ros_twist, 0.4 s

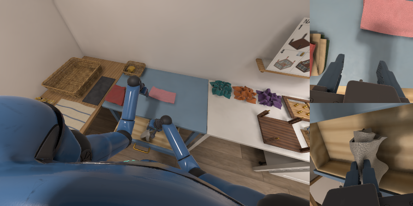R 388 143 796, 0 50 -86, 0 -86 -50, 10. L 588 248 941, 38 -2 -93, -14 -99 -3, 62. Base. Camera 98 19 1610, 54 15 -83, 27 -96 0

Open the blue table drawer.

right_twist: {linear: {x: 0.013, y: -0.060, z: -0.045}, angular: {x: 0.06, y: 0.00, z: 0.00}}
right_gripper: {position: 0.008}
left_twist: {linear: {x: 0.000, y: 0.000, z: 0.000}, angular: {x: 0.00, y: 0.00, z: 0.00}}
left_gripper: {position: 0.062}
cmd_vel: {linear: {x: 0.000, y: 0.000}, angular: {z: 0.000}}
